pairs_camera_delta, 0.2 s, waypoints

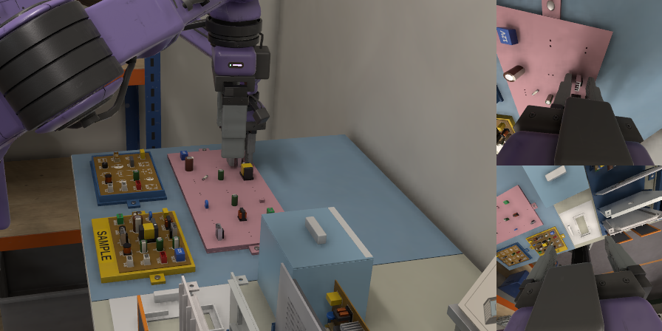R -24 -44 936, -4 90 44, 9 44 -89, 94. L -19 -16 1536, -5 90 44, 96 -8 26, 30. Base. Camera 1484, 4 -90 -44

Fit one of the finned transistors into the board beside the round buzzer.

R: position x=+0 y=+0 z=+0 | L: position x=+0 y=+3 z=+1 rotation rx=+0.0 ry=+0.1 rz=-0.1 grip=-22 | base forward=+0 left=+0 turn_left=+0.0
